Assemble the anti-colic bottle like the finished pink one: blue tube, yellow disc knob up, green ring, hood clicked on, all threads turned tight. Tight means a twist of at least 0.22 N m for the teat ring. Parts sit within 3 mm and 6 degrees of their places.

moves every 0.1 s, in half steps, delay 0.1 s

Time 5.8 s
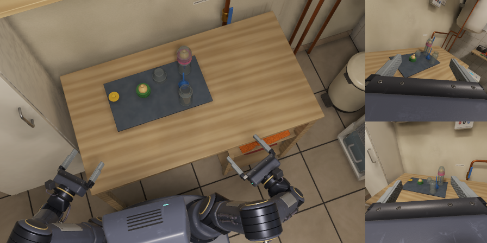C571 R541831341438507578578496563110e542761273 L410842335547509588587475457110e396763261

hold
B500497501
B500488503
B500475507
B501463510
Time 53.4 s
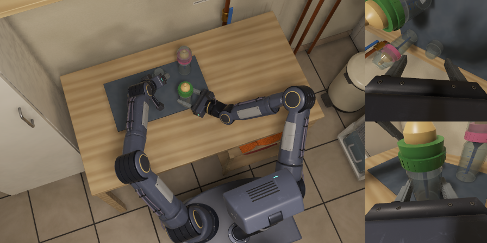C571 R491902420417526550551500586059e595832384 L466883427523578558422551463084e453811318

L485526512491426434500
L487528513490428431500
L491526514490432429500
L491526514489434427500
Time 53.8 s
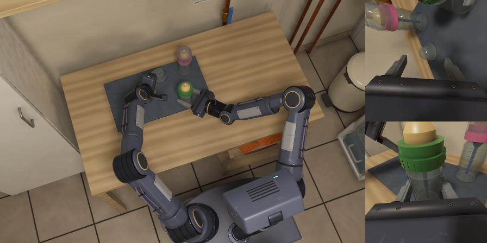C571 R491902420417526550551500586059e595832384 L463889430526570567486571431084e451813320

L495528515488436424500
L496528518487436421500e466536512
L499528516487440421500
L501526515489444422500
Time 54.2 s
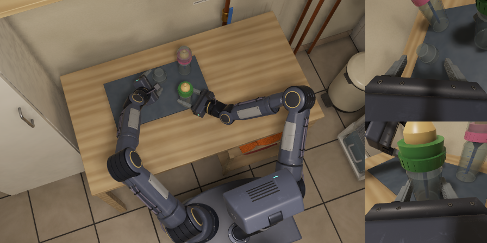C571 R491902420417526550551500586059e595832384 L461896434529560574557552436084e445819322

L505528516487450426500
L506526519489458435500
L505518516492472455500
L505512510496484473500
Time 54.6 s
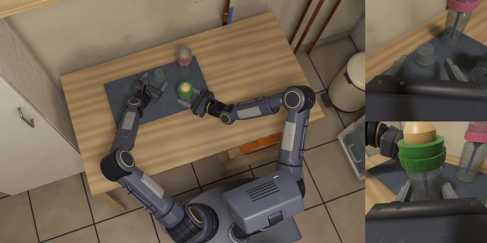C571 R491902420417526550551500586059e595832384 L462902438531551580591507460084e438829324

L504504506499494489500
hold
hold
hold
hold
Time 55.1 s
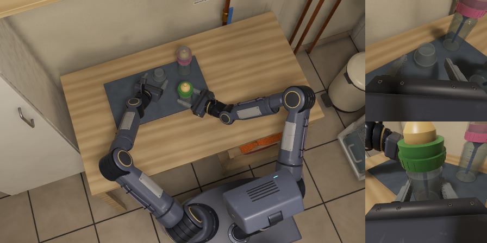C571 R491902420417526550551500586059e595832384 L463903439532550581593499464084e436832325

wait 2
L503498497
hold
L501498498
hold
L502500501
L506508508
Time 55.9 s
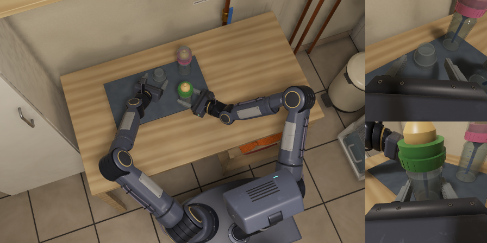C571 R491902420417526550551500586059e595832384 L463903439532550581593499464084e436832325

L508518520
L510530531
L513534536
L511528529499498502500
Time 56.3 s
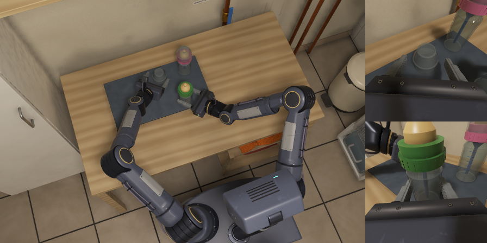C571 R491902420417526550551500586059e595832384 L464907443532550581593499464084e437836330

L510518520499498502460
L506508508500500500460
L502502501500500500460
hold
